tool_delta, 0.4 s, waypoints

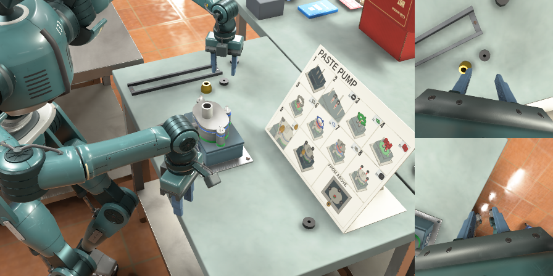R -52 901 767, 0 100 0, -45 0 -89, 37. L 54 964 1378, 0 100 0, 97 0 -25, 52. Base. Camera 1044, 0 68 74, 100 0 0

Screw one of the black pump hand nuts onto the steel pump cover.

R500500500 L533498515500500498503 B500500500
